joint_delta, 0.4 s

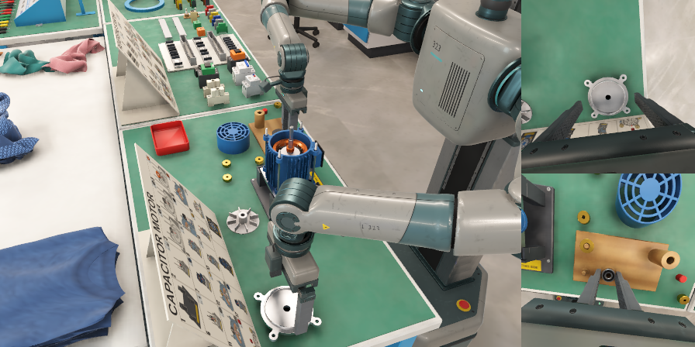R joints 90 49 -98 131 84 -84 83, 455 -212 843, 0 0 -100, 0 -100 0, 34. L joints 102 45 -111 87 99 -78 40, 673 335 878, 1 0 -100, 0 100 0, 123. Torso joints 635. Base. Camera 878 769 1621, -24 -71 -66, -95 32 0

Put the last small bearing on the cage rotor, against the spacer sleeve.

R510500506500515494498491 B500500500
